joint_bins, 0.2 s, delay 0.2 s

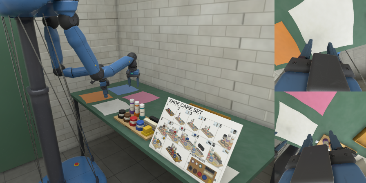R joints -9 18 90 3 -103 -33, 551 -130 195, 8 6 -100, 69 -73 1, 58. L joints -34 -5 102 -4 -90 3, 379 31 106, 14 -1 -99, -51 -86 -6, 52. Torso joints 826. Base. Camera -277 -1412 680, 52 78 -33, 82 -56 -3

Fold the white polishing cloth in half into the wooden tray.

122 118 134 128 129 111 158 136 128 126 132 128 95 142 128 128 128 128
